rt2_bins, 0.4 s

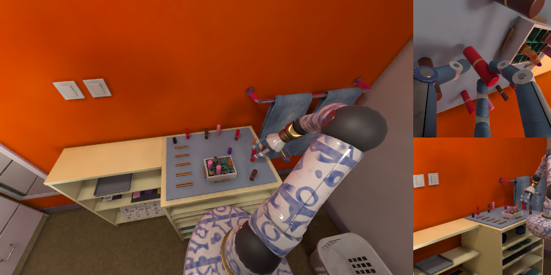R 436 -196 933, 14 54 -83, 22 80 56, 30, tips 0 -28 146, 17 10 151, -18 11 151. Base. Camera 19 137 1551, 67 -12 -73, -18 -98 0

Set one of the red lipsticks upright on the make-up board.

0 128 129 125 134 126 128 229 128 128 128 128 128 128 128 128 128 128 128 128
